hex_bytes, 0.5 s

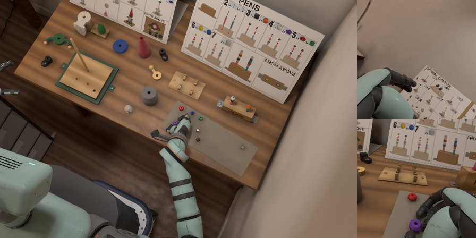R -21 1366 405, -37 83 42, 75 0 66, 15, tips 14 20 90, 14 58 91, 5 36 62. L -519 1158 489, 94 1 34, 34 9 -94, 81, tips 13 10 103, 18 -89 104, 3 -89 105. Base. Camera 1368, -1 96 29, 100 1 0

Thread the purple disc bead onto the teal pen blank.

800800800800800800EB98028427FF81179C7FF800800800800800800800800800000800800800800800800800800800800800800
